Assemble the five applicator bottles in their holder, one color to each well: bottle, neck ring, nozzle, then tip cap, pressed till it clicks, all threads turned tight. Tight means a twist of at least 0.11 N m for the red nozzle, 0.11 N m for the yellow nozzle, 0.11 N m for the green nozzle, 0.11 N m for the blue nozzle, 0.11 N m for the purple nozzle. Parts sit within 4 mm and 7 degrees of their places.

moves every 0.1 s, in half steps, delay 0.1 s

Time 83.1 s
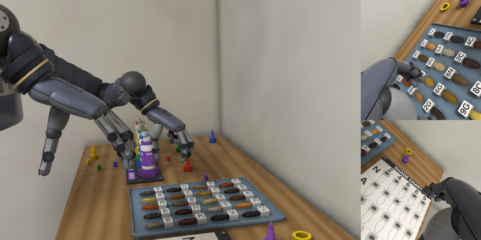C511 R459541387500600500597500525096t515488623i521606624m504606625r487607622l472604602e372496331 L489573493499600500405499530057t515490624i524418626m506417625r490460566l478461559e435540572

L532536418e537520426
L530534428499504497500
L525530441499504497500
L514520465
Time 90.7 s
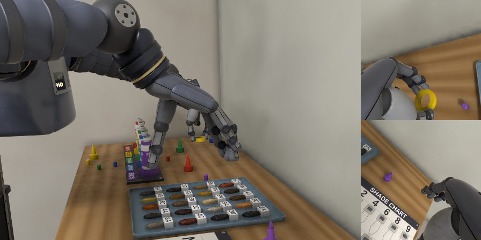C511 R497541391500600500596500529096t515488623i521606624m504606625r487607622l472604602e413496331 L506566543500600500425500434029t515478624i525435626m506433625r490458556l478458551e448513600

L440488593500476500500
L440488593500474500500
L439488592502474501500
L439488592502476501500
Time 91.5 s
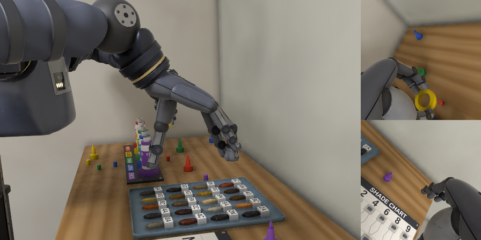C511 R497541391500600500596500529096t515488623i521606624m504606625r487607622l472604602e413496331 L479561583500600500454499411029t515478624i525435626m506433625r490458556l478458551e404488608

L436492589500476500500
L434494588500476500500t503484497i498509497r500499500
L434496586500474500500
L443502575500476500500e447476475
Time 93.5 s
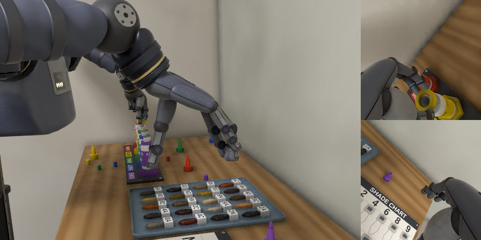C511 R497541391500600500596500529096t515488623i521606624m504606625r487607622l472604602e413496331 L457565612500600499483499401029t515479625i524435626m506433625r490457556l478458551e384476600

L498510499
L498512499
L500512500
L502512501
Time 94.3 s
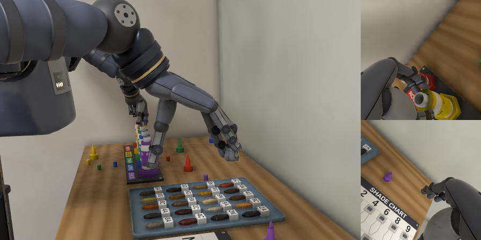C511 R497541391500600500596500529096t515488623i521606624m504606625r487607622l472604602e413496331 L457570612500600500483500401029t514479625i524435625m506433625r490457556l478458551e386478602

hold
Lt503486497m499505498
Lt503485497m499506498
Lt501493499i499503499m500503499
L500504500t499500500i500499500m501500500
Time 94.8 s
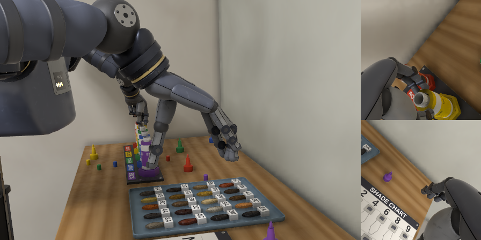C511 R497541391500600500596500529096t515488623i521606624m504606625r487607622l472604602e413496331 L457570612500600500483500401029t515478625i524435625m506434625r490457556l478458551e386478602

Lt499502500i500498500m501498500
Lt500503500i500497500m500497500
L500500500t500504500i500496500m500496500
L500492500t500507500i500489500m500491500r500501502l500501501
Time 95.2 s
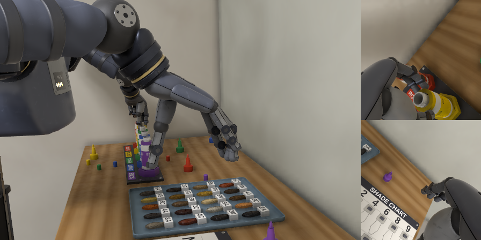C511 R497541391500600500596500529096t515488623i521606624m504606625r487607622l472604602e413496331 L457570612500600499483499401035t514481625i524432625m506431625r490457556l478458551e387478602

L506482496500504500500i500489500m500490501r500503504l501503503
L514478491500510500500t501503500r500503505l501502505
L534480479500514500500r500501506l501501503
L558486467500516500500i499499500m500499500l500500502
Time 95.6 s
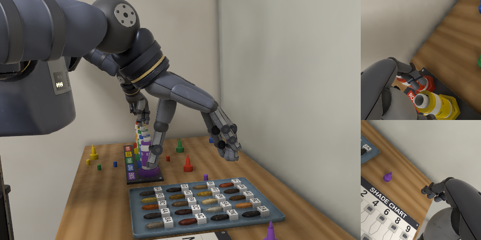C511 R497541391500600500596500529096t515488623i521606624m504606625r487607622l472604602e413496331 L459567610500600500479500402051t515487625i524421626m506421626r490460561l479461555e387478602

L576494454500516500500t500499500r500499503l500500502
L583504446500516500500r500500502
L581512439500516500500r500500502l501500502
L575518433500516500500l501500502
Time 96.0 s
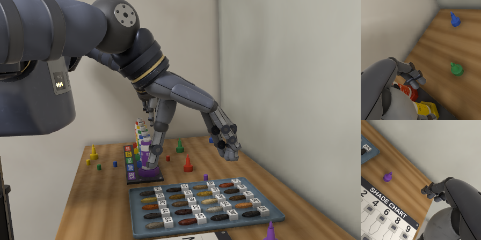C511 R497541391500600500596500529096t515488623i521606624m504606625r487607622l472604602e413496331 L476566600500600499467499406051t515486625i523420626m506420626r490460565l478461557e402487607

L568520425500516500500
L561522421501516498500
L552526415501516498500l500500501
L544526410500516500500
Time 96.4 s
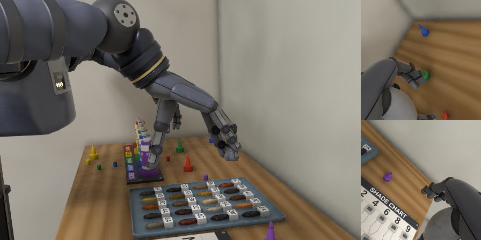C511 R497541391500600500596500529096t515488623i521606624m504606625r487607622l472604602e413496331 L490571583500600500456500410051t515486625i523420626m506420626r490460566l479461559e420499608

L536526407500516500500
L530528406500516500500
L522526414500516500500e572546474
L518522426500516500500e559538476
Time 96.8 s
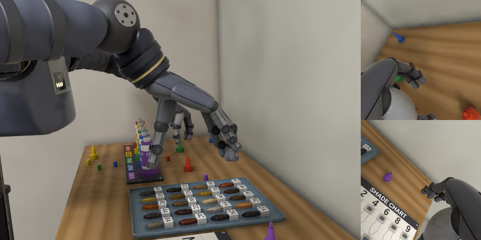C511 R497541391500600500596500529096t515488623i521606624m504606625r487607622l472604602e413496331 L497577563500600500445500416051t515486625i523420626m506420626r490460566l479461560e437511604

L513514449500512500500e540526481
L504508478e519510490
hold
L499500502498500499500
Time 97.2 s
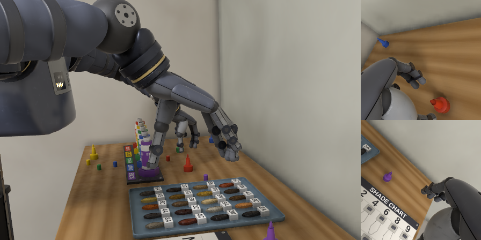C511 R497541391500600500596500529096t515488623i521606624m504606625r487607622l472604602e413496331 L500579555500600500440500420051t515486625i523420626m506420626r490460566l479461560e443514601

hold
Lt500499500i500501500m500501500
L500526500t500495500i500505500m500506500
L500568500
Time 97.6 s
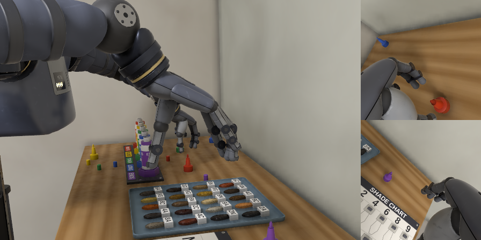C511 R497541391500600500596500529096t515488623i521606624m504606625r487607622l472604602e413496331 L500580555500600500440500420050t515486625i523421626m506421626r490460566l479461560e442515601

L500580500t500495500i500505500m500506500
L500562500t500495500i500505500m500506500
L500538500t500495500i500505500m500506500
L499522497t500495500i500505500m500506500
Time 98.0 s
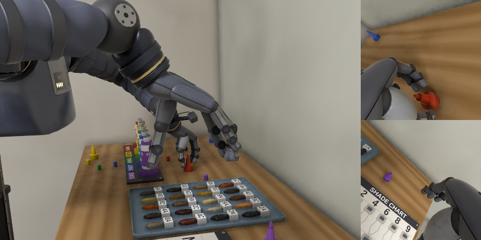C511 R497541391500600500596500529096t515488623i521606624m504606625r487607622l472604602e413496331 L500594555500600500440499420036t515479625i523428626m506429626r490460566l479461560e443521599

L501510498t500495500i500505500m500506500
L500504500t500494500i500506500m500506500
Lt500497500i500506500m500506500
Lt500500499i500506500m500501499
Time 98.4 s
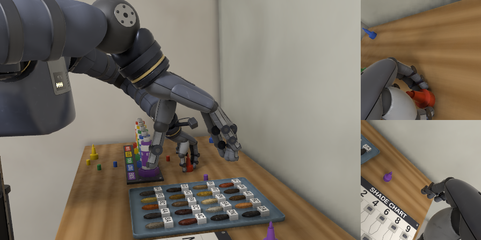C511 R497541391500600500596500529096t515488623i521606624m504606625r487607622l472604602e413496331 L500596554500600500440500420026t515475625i523434626m506435626r490460566l479461560e444521599

Lt500492498i500502499m500504498
Lt501481495i499505498m500507497r500500497l500499498
Lt502476493i499507497m499509496l501500497
L499484502500492500500t501481495i499507498m499509497r500500497l501499497
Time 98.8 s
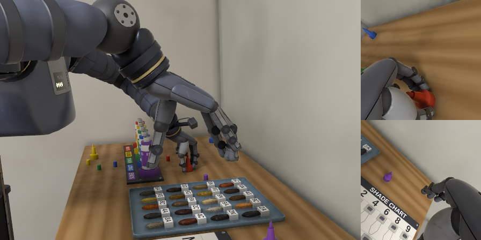C511 R497541391500600500596500529096t515488623i521606624m504606625r487607622l472604602e413496331 L500596555500600500440500420023t515474624i524435625m507436626r490460564l478461558e444521599

L499460504500480500500i499508498r500500497l501499498
L490446520500472500500t501483496r500500497l501500498
L475446542500470500500t501482495m500510496r500500497l500500498
L463448563500470500500t501481495i498509497r500500497l500500498
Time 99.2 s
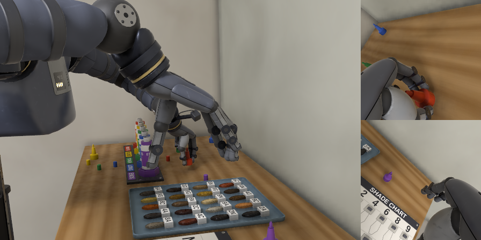C511 R498541391500600500596500529096t515488623i521606624m504606625r487607622l472604602e413496331 L498588558500600499453500412023t515473624i524435626m506436626r490460561l479460555e442517601

L457448573500470500500l500500498
L453452578500470500500r500499497l500499498
L453454578500470500500t501483496i499508498l500499498
L454456579501470503500
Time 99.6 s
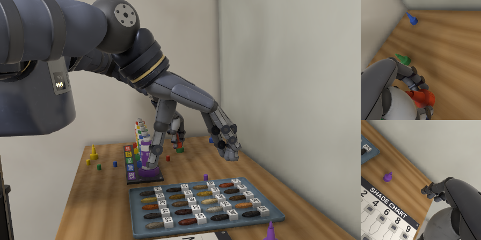C511 R497541391500600500596500529096t515488623i521606624m504606625r487607622l472604602e413496331 L488577573501600499474500404023t515473624i523435625m506436626r490459558l479459553e428506607

L454458579501470503500
L454460581500470500500t501482495m500509497r500499499l500499499
L451460582500470500500
L450462584500470500500e429454496
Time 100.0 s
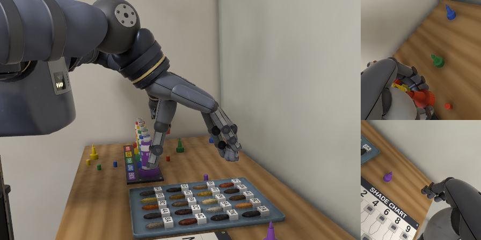C511 R497541391500600500596500529096t515488623i521606624m504606625r487607622l472604602e413496331 L478568591500600499496499400023t515474625i524435625m506436626r490458556l478458551e412493609

L451464582500470500500
L450466584502470501500
L450470584502470501500
L452472586500470500500
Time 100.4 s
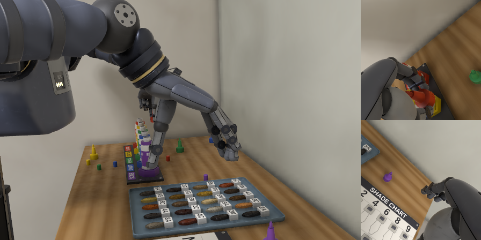C511 R497541391500600500596500529096t515488623i521606624m504606625r487607622l472604602e413496331 L468560609500600500518500402023t515473625i524435625m506436626r490458556l478458551e398485606

L452476586500470500500
L450484584502470501500
L453496578502470501500
L464510561500470500500
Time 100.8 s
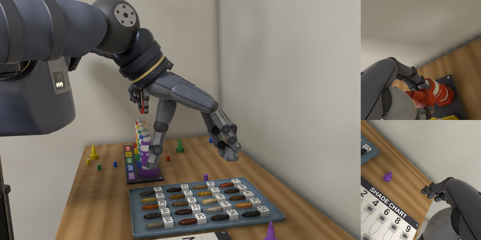C511 R497541391500600500596500529096t515488623i521606624m504606625r487607622l472604602e413496331 L457556627500600500540500408023t515473625i524435625m506436626r490458556l478458551e391480604

L479524537500470500500
L492522516502478501500
L498512506502490501500
hold
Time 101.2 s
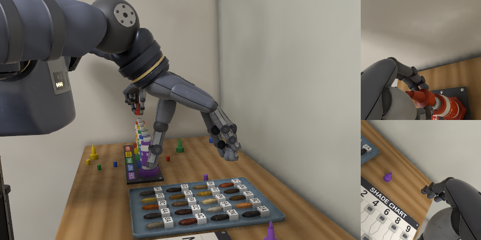C511 R497541391500600500596500529096t515488623i521606624m504606625r487607622l472604602e413496331 L453560634500600500556500417023t515473625i524435625m506436626r490458556l478458551e393481605

hold
hold
hold
hold
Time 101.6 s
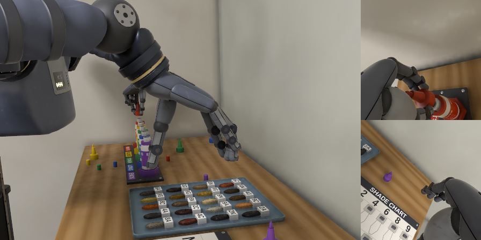C511 R497541391500600500596500529096t515488623i521606624m504606625r487607622l472604602e413496331 L453560634500600500556500417023t515473625i524435625m506436626r490458556l478458551e393481605

L501504498
L501508498
L501512498
L501512498
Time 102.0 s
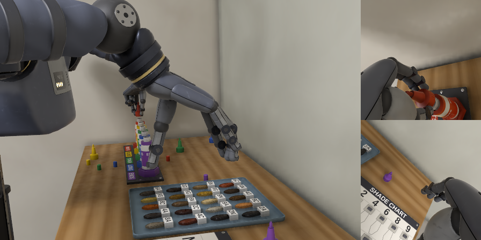C511 R497541391500600500596500529096t515488623i521606624m504606625r487607622l472604602e413496331 L453561634500600500556500417023t515473625i524435625m506436626r490458556l478458551e394482605

L501512498
L501510498
L500510500
L498512499
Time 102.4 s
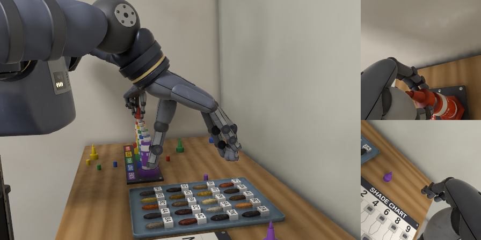C511 R497541391500600500596500529096t515488623i521606624m504606625r487607622l472604602e413496331 L453564634500600500556500417023t515473625i524435625m506436626r490458556l478458551e395482605

L498510499
L500506500t502483495m500510496r499499499
Lt502482495
Lt502479494i499510497m499511495
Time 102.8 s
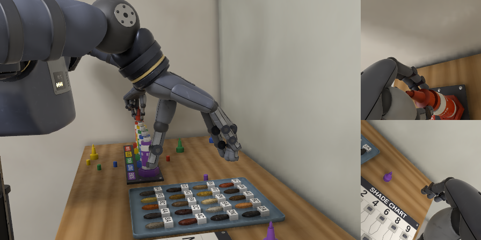C511 R497541391500600500596500529096t515488623i521606624m504606625r487607622l472604602e413496331 L453565634500600501556500417023t515474625i524435625m507436626r490458556l478458551e395482605

Lt502477493i498511497m499512495
L502504501498510499500t503476492i498511496e490506498
L502504501498546499500t503477493i498510497
L502504501500584500500t502478493m500511496
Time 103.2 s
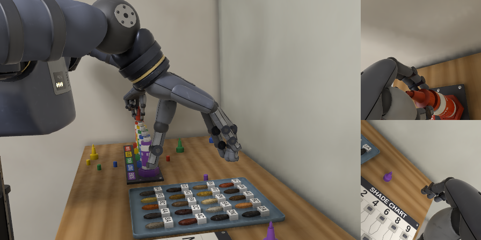C511 R497541391500600500596500529096t515488623i521606624m504606625r487607622l472604602e413496331 L453565634501600500544500410022t516473625i523436625m506436625r490457556l478458551e392482604

L498504499500600500500
L498504499500604500500
L500504500500606500500t501479494m500510496
L502504501500604500500
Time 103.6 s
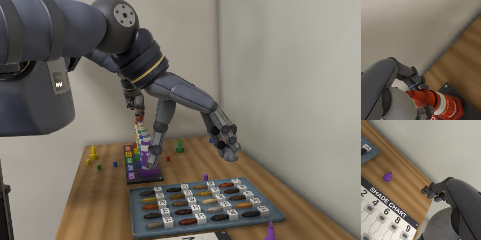C511 R497541391500600500596500529096t515488623i521606624m504606625r487607622l472604602e413496331 L453565634500600500471500404022t516473625i524436625m506436625r490457556l478458551e380471597

L500504500500598500500
L501504498498594499500i499510497
L500502500500580500500
L501502503501566498500t500480494
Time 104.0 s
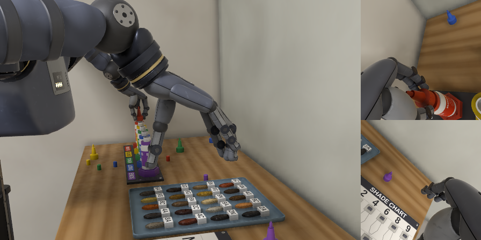C511 R497541391500600500596500529096t515488623i521606624m504606625r487607622l472604602e413496331 L453566634499600500418499443022t516473625i524436625m507436625r490457556l478458551e388458594

L501502503501560498500
L500502500500562500500
L500504500500578500500
L500504500498594499500
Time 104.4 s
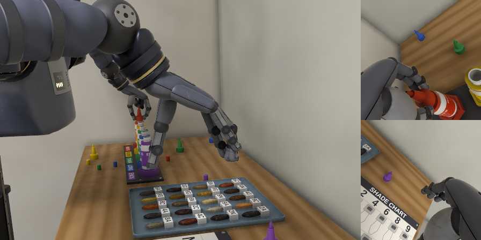C511 R497541391500600500596500529096t515488623i521606624m504606625r487607622l472604602e413496331 L453566634500600501401500489022t516473625i524436625m507436625r490457556l478458551e404454596

L500504500497602501500
L500504500499604502500
L500504500500604500500
L500504500500604500500
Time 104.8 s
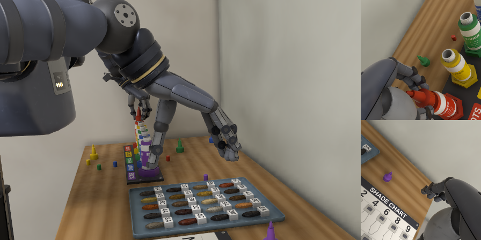C511 R497541391500600500596500529096t515488623i521606624m504606625r487607622l472604602e413496331 L453566633500600501420500560022t516473625i524436625m507436625r490457556l478458551e412462601

L499504502500604500500
L499504502500604500500
L499504502499604502500
L499504502499602502500
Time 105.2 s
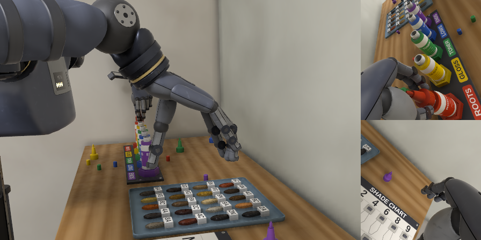C511 R497541391500600500596500529096t515488623i521606624m504606625r487607622l472604602e413496331 L453566633500600500485500599022t516473625i524436625m507436625r490457556l478458551e418474605

L499504502500594500500
L501504503500582500500
L501504503500564500500
L501502503500546500500
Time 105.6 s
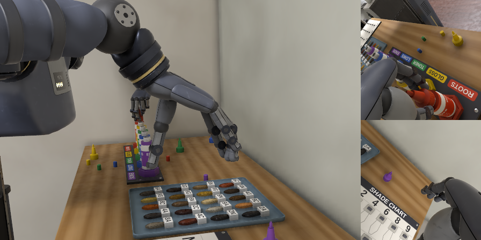C511 R497541391500600500596500529096t515488623i521606624m504606625r487607622l472604602e413496331 L453566633500600500543500590022t516473625i524436625m507436625r490457556l478458551e421479607

L502504501500526500500
L502504501
hold
hold
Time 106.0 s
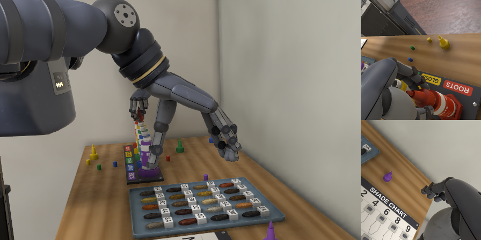C511 R497541391500600500596500529096t515488623i521606624m504606625r487607622l472604602e413496331 L453566633499600500553500585023t515474624i524436625m507436625r490457556l478458551e421480607

Lt501486496i498507498m500507497
L500506500t500496499i499502499m500502499
Lt500501500i500499500m500499500
L502504501t500502500i501498500m500498500
L501504503501494498500t500503500i500497500m500497500
L501502503501480498500t500504500i500495500m500495500r500500501
L502498501500446500500t500505500i500494500m500492500r500501502l500501501
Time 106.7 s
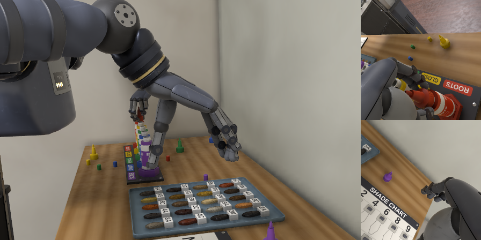C511 R497541391500600500596500529096t515488623i521606624m504606625r487607622l472604602e413496331 L453567634500600500547500588030t515477625i524432625m507432625r490457556l478458551e421480607

L501498498500414500500t500502500i500495500m500495500r500502506l501502505
L501498498501396498500r500501504l500502504
L500498500501394498500r500501506l501502506
L500498500500394500500r500501505
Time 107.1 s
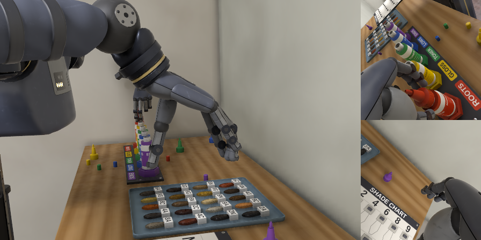C511 R497541391500600500596500529096t515488623i521606624m504606625r487607622l472604602e413496331 L453566634500600500479500598038t515480625i524427625m507427625r490459561l478461556e417474605

L500498500500394500500l501500504
L500498500501394498500
L500498500501394498500r500500501
L500498500501394498500
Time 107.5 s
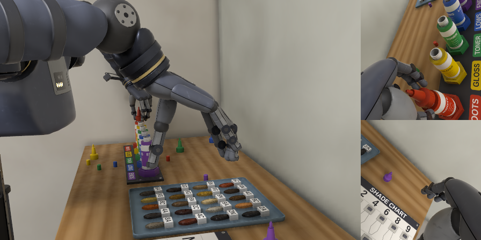C511 R497541391500600500596500529096t515488623i521606624m504606625r487607622l472604602e413496331 L453566634500600500415500553038t515480625i524427625m507427625r490460565l479461560e411462601

L500498500500394500500
L502500501500394500500
L502500501503398499500
L500500500502412501500
